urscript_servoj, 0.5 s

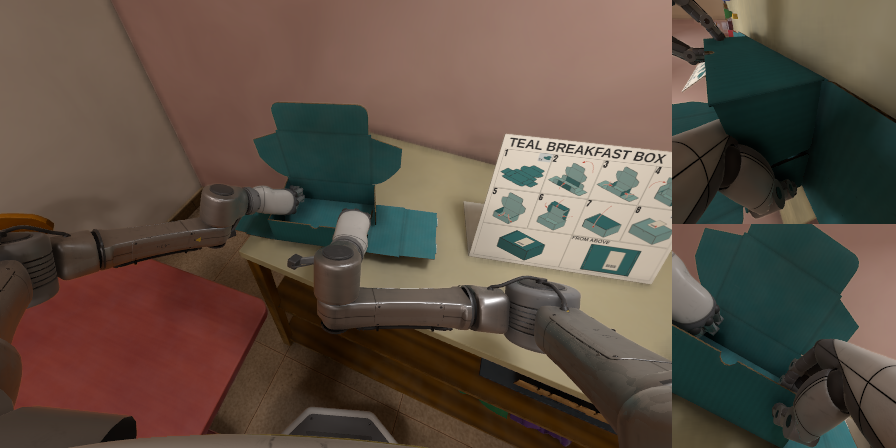R joints 40 20 -81 110 -17 -104 96, 543 3 80, 37 -8 -92, 91 -17 38, 4, tips 18 45 130, 24 66 134, 7 65 133, -12 69 131. L joints 40 51 -73 85 -22 -1 13, 704 180 30, 83 -3 -55, 8 99 7, 0, tips 18 -44 132, 23 -58 135, 5 -58 134, -12 -57 130. Torso joints 771. Base. Head 4 52. Camera 126 6 663, 61 4 -79, 7 -100 0
servoj([0.7016, 0.3492, -1.4065, 1.9271, -0.3033, -1.8228, 1.6745]) # right
rq_move(245) # right
set_thumb([0.018, 0.045, 0.130]) # right
set_index([0.024, 0.066, 0.134]) # right
set_middle([0.007, 0.065, 0.133]) # right
set_ring([-0.012, 0.069, 0.131]) # right
servoj([0.6922, 0.8854, -1.2660, 1.4766, -0.3823, -0.0091, 0.2259]) # left
rq_move(255) # left
set_thumb([0.018, -0.044, 0.132]) # left
set_index([0.023, -0.058, 0.135]) # left
set_middle([0.005, -0.058, 0.134]) # left
set_ring([-0.012, -0.057, 0.130]) # left
set_torso([0.771])
set_base([0.000, 0.000, 0.0000])
set_head([0.0704, 0.9088])

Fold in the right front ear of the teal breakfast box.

servoj([0.6877, 0.3936, -1.4208, 1.9868, -0.5021, -1.8286, 1.6341]) # right
rq_move(231) # right
set_thumb([0.018, 0.042, 0.130]) # right
set_index([0.023, 0.071, 0.134]) # right
set_middle([0.007, 0.070, 0.133]) # right
set_ring([-0.012, 0.078, 0.131]) # right
servoj([0.6441, 0.8540, -1.2112, 1.4619, -0.4179, -0.0200, 0.1932]) # left
set_thumb([0.020, -0.073, 0.118]) # left
set_index([0.021, -0.039, 0.126]) # left
set_middle([0.005, -0.052, 0.131]) # left
set_ring([-0.012, -0.056, 0.129]) # left
set_torso([0.769])
set_base([0.000, 0.000, -0.0009])
